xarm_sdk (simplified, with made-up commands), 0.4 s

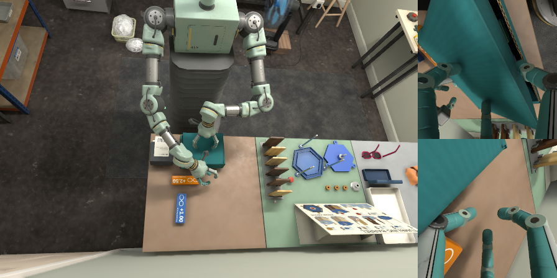R 659 33 62, 27 64 -72, 85 19 49, 38, tips 0 -28 147, 23 14 146, -23 14 146. L 480 7 118, 28 -2 -96, -96 4 -28, 90, tips 0 55 147, 44 -28 146, -44 -28 147. Base. Camera 933 -185 1304, -36 17 -92, 9 99 14
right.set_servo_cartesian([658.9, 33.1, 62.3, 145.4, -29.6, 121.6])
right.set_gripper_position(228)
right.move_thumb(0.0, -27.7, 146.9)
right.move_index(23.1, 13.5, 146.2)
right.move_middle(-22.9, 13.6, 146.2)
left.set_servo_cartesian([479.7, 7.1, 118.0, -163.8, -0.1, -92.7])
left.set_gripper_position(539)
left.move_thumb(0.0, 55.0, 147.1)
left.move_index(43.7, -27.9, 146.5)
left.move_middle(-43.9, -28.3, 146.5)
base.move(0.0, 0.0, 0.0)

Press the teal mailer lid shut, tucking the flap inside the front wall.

right.set_servo_cartesian([659.3, 32.9, 62.1, 145.4, -29.6, 121.5])
right.set_gripper_position(230)
right.move_thumb(0.0, -27.6, 146.9)
right.move_index(23.6, 14.1, 146.3)
right.move_middle(-23.2, 13.7, 146.3)
left.set_servo_cartesian([473.7, 7.0, 108.3, -174.1, 0.0, -92.7])
left.set_gripper_position(680)
left.move_thumb(0.0, 64.9, 145.9)
left.move_index(58.0, -32.2, 146.0)
left.move_middle(-57.8, -32.4, 146.1)
